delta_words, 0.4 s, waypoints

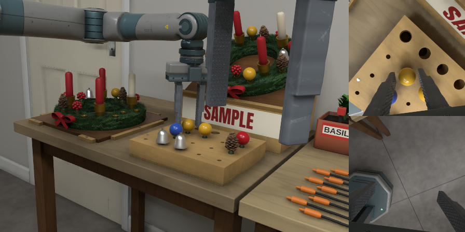R 81 90 361, 0 100 0, 38 0 -92, 128. L 49 280 961, 0 100 0, 97 0 24, 46. Base. Camera 358, 1 26 96, 100 -4 0

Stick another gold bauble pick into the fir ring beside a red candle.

R right 0 tipaway 0 L down 14 near 1 tipaway 0 B500501500
